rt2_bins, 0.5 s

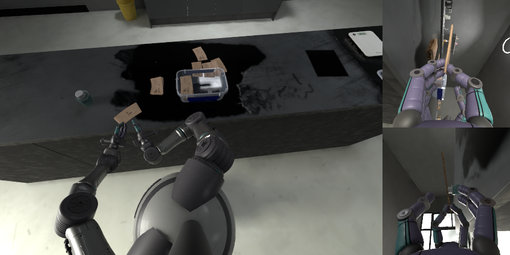R 387 -182 74, 91 -42 1, 0 -1 -100, 30, tips 0 -21 96, 8 20 97, -8 20 97. L 431 -150 72, 40 -91 -3, 2 -3 100, 0, tips 0 5 95, 8 -5 96, -8 -5 96. Camera 13 -51 699, 22 -36 -91, -85 -53 0

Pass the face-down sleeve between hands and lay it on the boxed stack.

0 135 125 128 128 128 128 184 128 131 128 128 124 128 128 125 128 128 128 128 128 128 128 255 128 128 128 128 128 128 128 128 128
